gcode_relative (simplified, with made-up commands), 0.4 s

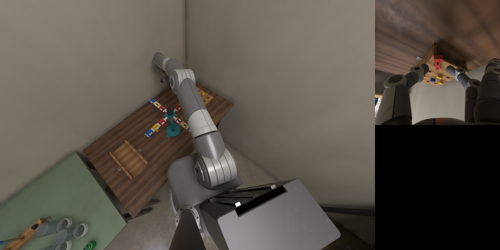R 751 -91 115, -24 -41 -88, 86 -50 0, 42, tips 0 -33 176, 30 120 161, 0 32 178, -30 125 157. Base. Camera 2 133 869, 47 -18 -86, -36 -93 0

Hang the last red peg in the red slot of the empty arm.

G91 G1 X1.0 Y-0.2 Z-7.4 A0.0 B0.0 C0.0 S41.5
M100 (index) 0.0 -1.3 1.1
